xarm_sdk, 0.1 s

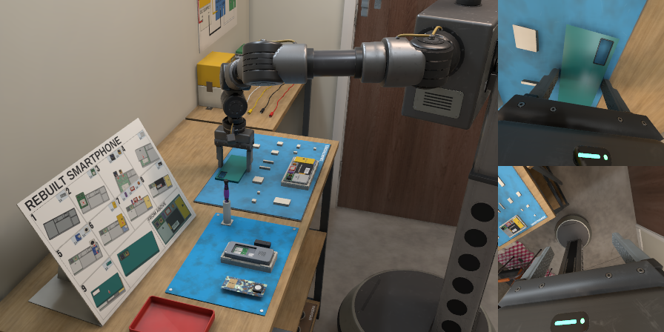R 376 -204 1234, 0 0 -100, 0 -100 0, 110. L 574 312 840, 0 0 -100, 97 24 0, 80. Camera -197 1481 1644, 45 -74 -50, -85 -53 0
right.set_servo_cartesian([375.7, -203.9, 1234.3, 180.0, 0.0, 0.0])
right.set_gripper_position(850)
left.set_servo_cartesian([574.3, 311.9, 839.9, 180.0, 0.1, 104.1])
left.set_gripper_position(619)

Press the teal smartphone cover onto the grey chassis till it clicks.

right.set_servo_cartesian([375.5, -203.9, 1234.4, 180.0, 0.0, 0.0])
left.set_servo_cartesian([574.4, 311.9, 839.6, 179.9, 0.1, 104.1])
left.set_gripper_position(495)
